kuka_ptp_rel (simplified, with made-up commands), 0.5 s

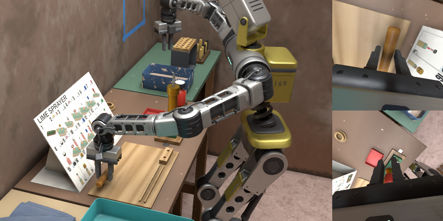R joints 123 78 -99 119 -72 107 109, 333 -335 292, 0 0 -100, -91 -42 0, 18. L joints 77 35 -90 55 85 -78 -87, 570 291 44, 0 0 -100, 95 -32 0, 33. Torso joints 397. Base. Camera 444 1630 1021, -5 -88 -47, -100 4 4

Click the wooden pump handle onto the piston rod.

L: PTP_REL {A1 -0.04, A2 -0.10, A3 0.04, A4 -0.19, A5 -0.02, A6 -0.04, A7 -0.10}
L: GRIP(11.6)
